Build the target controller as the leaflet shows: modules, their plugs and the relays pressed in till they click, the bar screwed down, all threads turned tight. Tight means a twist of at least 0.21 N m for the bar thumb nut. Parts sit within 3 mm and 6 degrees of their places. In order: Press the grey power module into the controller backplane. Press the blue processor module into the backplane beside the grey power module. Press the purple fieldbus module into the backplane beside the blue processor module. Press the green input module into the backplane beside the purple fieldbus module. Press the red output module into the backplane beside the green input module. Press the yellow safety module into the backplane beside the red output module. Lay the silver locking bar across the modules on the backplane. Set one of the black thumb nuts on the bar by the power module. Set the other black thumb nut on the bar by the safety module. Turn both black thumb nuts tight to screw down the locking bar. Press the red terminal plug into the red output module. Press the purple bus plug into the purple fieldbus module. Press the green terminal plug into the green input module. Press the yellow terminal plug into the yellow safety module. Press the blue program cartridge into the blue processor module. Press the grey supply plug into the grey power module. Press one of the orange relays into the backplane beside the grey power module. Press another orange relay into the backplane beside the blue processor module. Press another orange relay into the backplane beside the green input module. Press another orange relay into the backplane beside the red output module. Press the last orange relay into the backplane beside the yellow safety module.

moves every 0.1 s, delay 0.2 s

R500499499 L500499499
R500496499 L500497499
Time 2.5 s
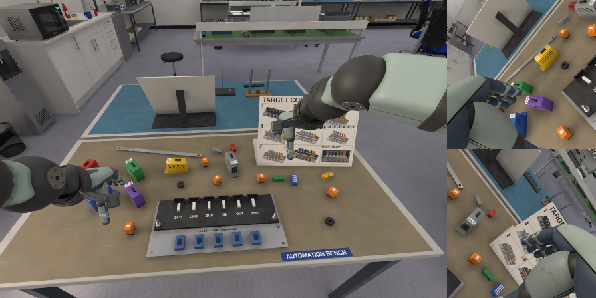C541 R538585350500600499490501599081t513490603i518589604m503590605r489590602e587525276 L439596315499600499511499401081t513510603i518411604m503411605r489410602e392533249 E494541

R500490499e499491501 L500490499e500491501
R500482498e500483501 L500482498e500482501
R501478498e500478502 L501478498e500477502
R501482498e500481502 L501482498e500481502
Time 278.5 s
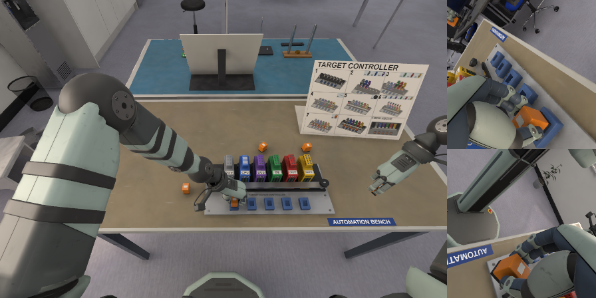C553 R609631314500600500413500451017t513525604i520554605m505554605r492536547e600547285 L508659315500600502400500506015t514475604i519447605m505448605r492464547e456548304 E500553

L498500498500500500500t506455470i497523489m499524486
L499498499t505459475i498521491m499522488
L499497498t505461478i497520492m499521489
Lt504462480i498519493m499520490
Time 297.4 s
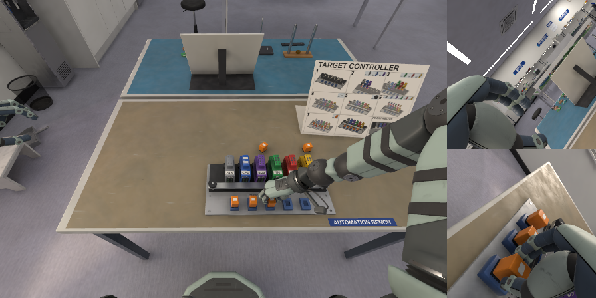C553 R538658315499600504400499501016t513524604i520552605m507552604r492537547e581546297 L395580324522577560474564428034t513484604i520437605m505437605r492466555e404515248 E500553

R500500499501500500500t499500500i499500500m501500500
Rt500500499i500501500m501501500
Rt500500499i500501500
Ri500501500m500501500
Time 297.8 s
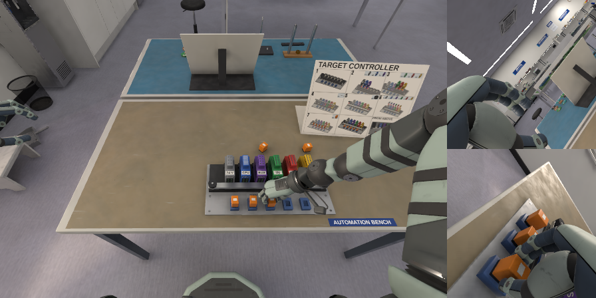C553 R538658315499600504400499501020t512521604i519553605m506554605r492537547e581546297 L395580324522577560474564428034t513484604i520437605m505437605r492466555e404515249 E500553

R501497499t500499500i500503500m500503500
R501487499t500495500i500507500m500507500r500499502
R501474499500501500500t500492500i500508500m499508500r500498505
R502463501500505500500t500495500i501506500r500498505
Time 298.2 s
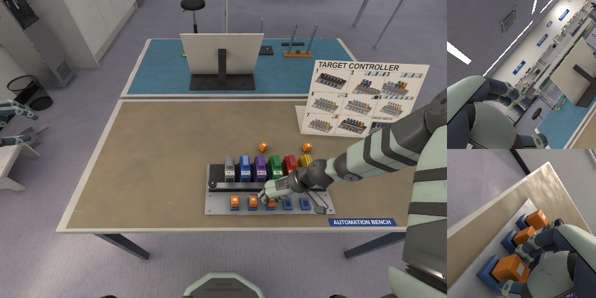C553 R538656315499600504400499501024t512520604i519556605m507557605r492536547e581544296 L395580324522577560474564428034t513484604i520437605m505437605r492466555e404515248 E500553

R504458504500510500500t500499500r500498505e509469475
R511461512499515501500r500499504
R518467521499518501500t500499500i500502500m500502500
R526480529499519500500t500496500i500505500m500505500r500500502
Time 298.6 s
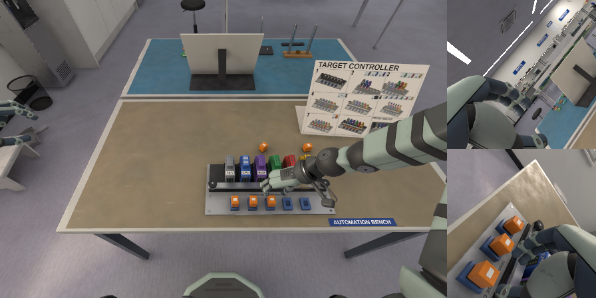C553 R540641318499600504401499514035t512515604i520562605m506563605r492534553e585532287 L395580324522577560474564428034t513484604i520437605m505437605r492466555e404515249 E500553

R529490534500519500500i500505500
R530497536500519500500
R531499537499519500500
R531499536499519500500
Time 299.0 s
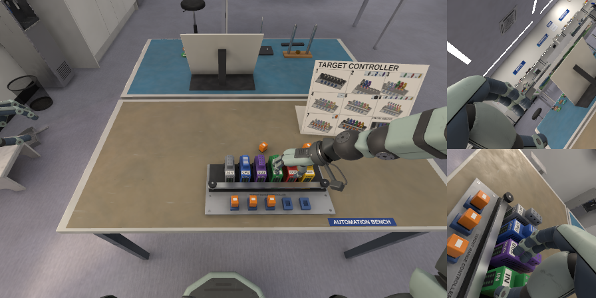C553 R553635334500600503410499544043t512512604i520567605m506568605r492534555e589531283 L395580324522577560474564428034t513484604i520437605m505437605r492466555e404515249 E500553

R530499535500519500500
R530499536500519500500
R530500536500519500500
R531500537500519500500
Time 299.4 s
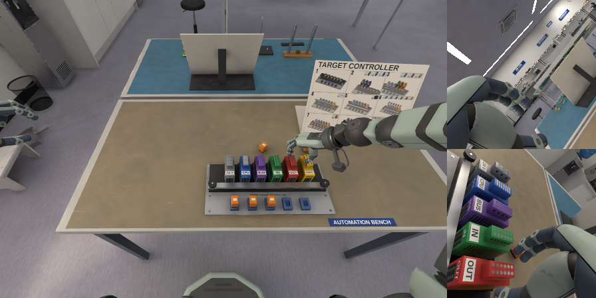C553 R563635347501600502423499564043t512512604i520567605m506568605r492534555e592535285 L395580324522577560474564428034t513484604i520437605m505437605r492466555e404515249 E500553

R531500537500519500500
R530501536500519501500
R528504534500519501500
R527513531500520500500
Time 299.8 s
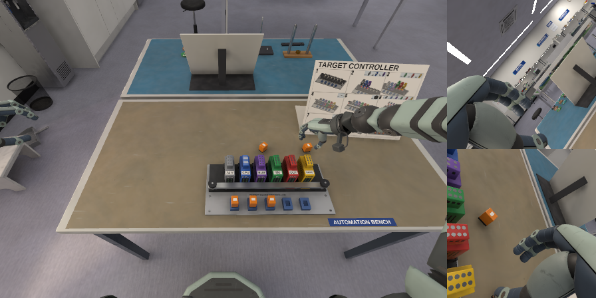C553 R577635364500600501446499584043t512512604i520567605m506568605r492534555e592542288 L395580324522577560474564428034t513484604i520437605m505437605r492466555e404515249 E500553

R522523526500519500500
R514529517500519500500
R507529508501518500500
R502525502501514500500
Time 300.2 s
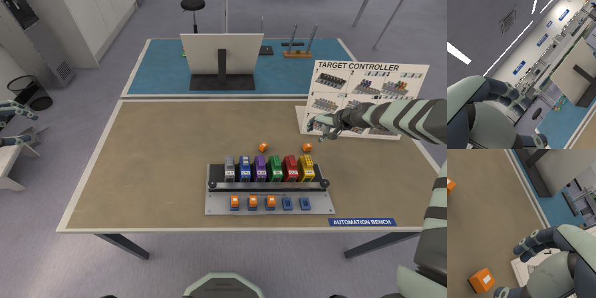C553 R585644374500600500469500595043t512512604i520567605m506568605r492534555e591552294 L395580324522577560474564428034t513484604i520437605m505437605r492466555e404515248 E500553

R500519499500508500500
R500510499500504500500
hold
hold
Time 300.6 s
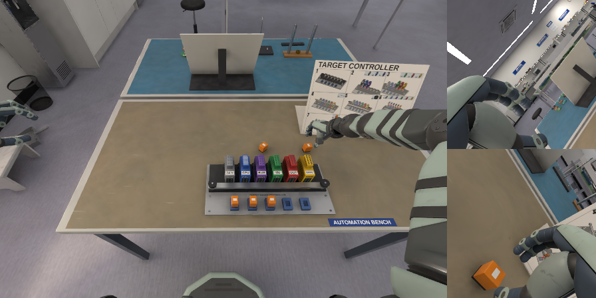C553 R585652374500600500483500598043t512512604i520567605m506568605r492534555e589557297 L395580323522577560474564428034t513484604i520437605m505437605r492466555e404515248 E500553

hold
hold
hold
R500499498
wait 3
R499510499t500504500i500496500m500497500
R498521500t500506500i500495500m500495500
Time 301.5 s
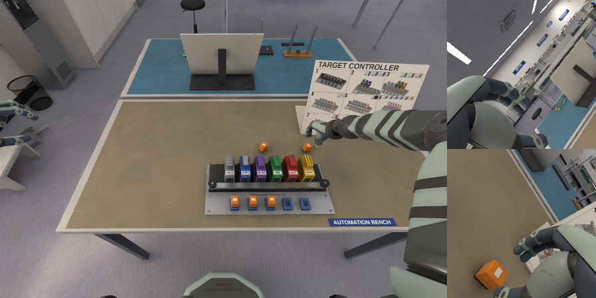C553 R585652374500600500483500599043t512512604i520567605m506568605r492534555e589557297 L395580324522577560474564428034t513484604i520437605m505437605r492466555e404515248 E500553

R498525500i500495500
R499521501t500504500i500495500m500495500
R500512499t500503500i500495500m500495500
Rt500503500i500495500
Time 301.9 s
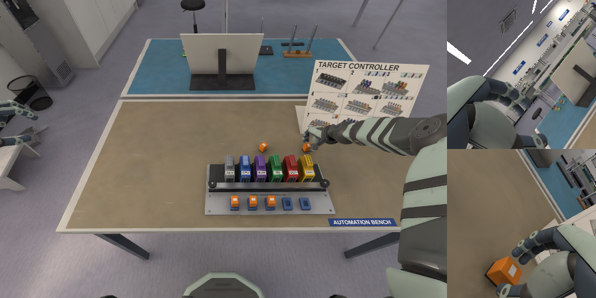C553 R584661375500600500483500598033t512517604i520562605m506563605r492534555e588564299 L395580324522577560474564428034t513484604i520437605m505437605r492466555e404515248 E500553

R500499498t500503500i500495500m500495500
Rt500503500i500495500m500495500
Rt500503500i500495500
Rt500503500i500495500m500495500
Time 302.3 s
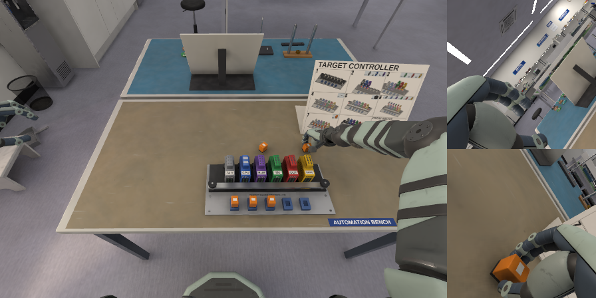C553 R584662375500600500483500599023t512520604i520556605m506557605r492534555e588565299 L395580323522577560474564428034t513484604i520437605m505437605r492466555e404515249 E500553

Rt500504500i500494500m500495500
Rt500499500i500499500m500495500
Rt501506499i499497499m500499499
Rt501513497i499495498m499497498r500500498
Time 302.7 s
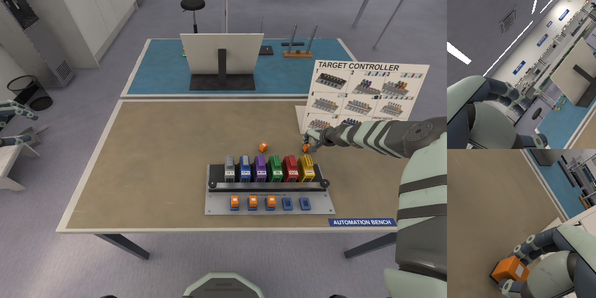C553 R584662375500600500483500599020t512520605i520552606m506552606r492534555e588565299 L395580324522577560474564428034t513484604i520437605m505437605r492466555e404515248 E500553

Rt502519495i499492497m499495497
Rm499493497r500500497
R500492499t502518495i498490497m500492497
R500480499t502517495r500500498
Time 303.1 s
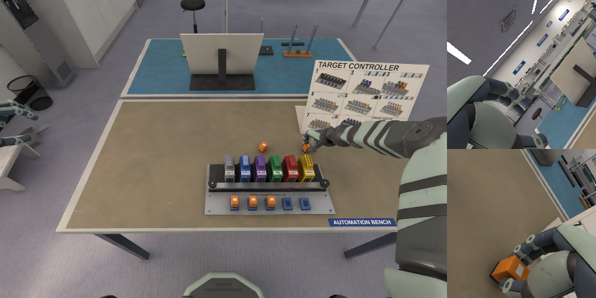C553 R584662375500600500483500599017t512523604i520552605m505553605r492534553e588565299 L395580324522577560474564428034t513484604i520437605m505437605r492466555e404515248 E500553

R500466499501497500500r500500498
R500456499501492500500
R499451497501487500500r500500498e508472486
R497450493502483500500
